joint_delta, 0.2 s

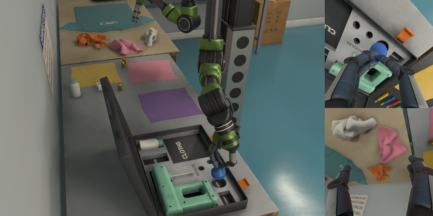R joints 48 -12 133 -38 -81 -120, 278 -548 244, 18 -29 -94, 36 91 -21, 126, tips 0 -75 146, 12 74 147, -12 74 147. L joints 72 12 89 -29 -78 -127, 193 702 106, 4 -6 -100, -57 82 -7, 0, tips 0 8 144, 12 -8 146, -12 -9 146. Torso joints 726. Base. Camera 563 1454 884, -18 -81 -56, -98 22 0

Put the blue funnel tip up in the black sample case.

L504507470497524511500t500491496i500508497m500507497
